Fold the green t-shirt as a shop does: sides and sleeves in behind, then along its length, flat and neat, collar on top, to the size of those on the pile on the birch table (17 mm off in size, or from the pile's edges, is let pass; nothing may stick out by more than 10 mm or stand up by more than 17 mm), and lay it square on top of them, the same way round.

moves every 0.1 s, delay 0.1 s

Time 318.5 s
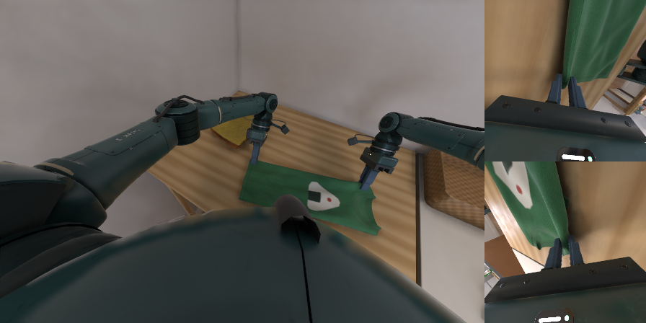C553 R602624317483585450526553581014e614546276 L511623344485586452473450418014e465558321 E514553

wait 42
R500500500500500500510 L500500500500500500510
hold
hold
hold
hold
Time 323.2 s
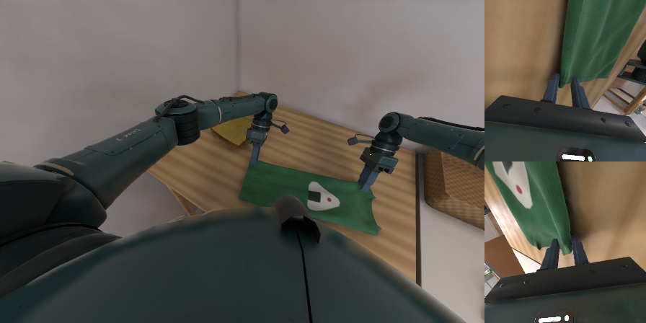C553 R602624317483585450526553581024e614546276 L511623344485586452473450418024e465558321 E514553

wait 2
R501498504501500500500 L501497503501500500500
R502495508502500499500 L503495507503500500500
R502492510502500499500 L504492510504500499500
R502491511503500499503 L504490511504500499503
R503489512505500498500 L504487511506500498500
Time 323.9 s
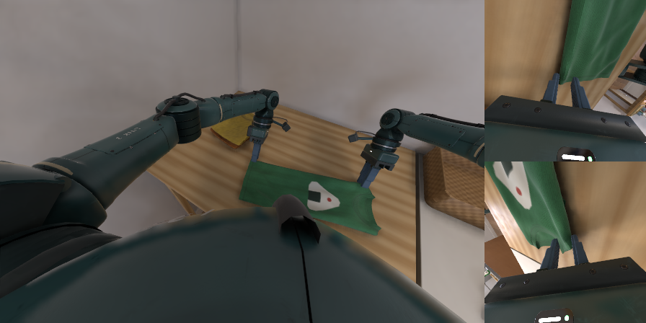C553 R603622320484586451526551582024e613545277 L512621347485588455473453416024e466557322 E514553

R504486512507500497503 L504484510509500497505
R504483511511500496500e511481491 L503482511511500496500
R503482509514500495504 L503481509512500496503
R502481506514500495500 L503481506512500496500
